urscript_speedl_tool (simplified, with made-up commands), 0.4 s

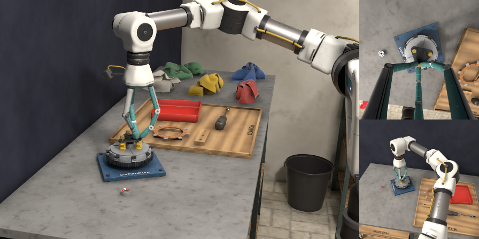R -103 504 1282, 0 100 0, 52 0 85, 6, tips 0 -9 199, 7 6 199, -8 3 199. Base. Camera 609, 1 34 94, 100 -2 0

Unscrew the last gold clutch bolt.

speedl(in_tool([-0.002, -0.001, 0.000, 0.00, -0.01, -2.08]), a=5)
rq_move(253)
set_thumb([0.000, 0.004, -0.002])
set_index([-0.004, -0.006, -0.003])
set_middle([0.012, -0.002, -0.007])
set_base([0.000, 0.000, 0.000])
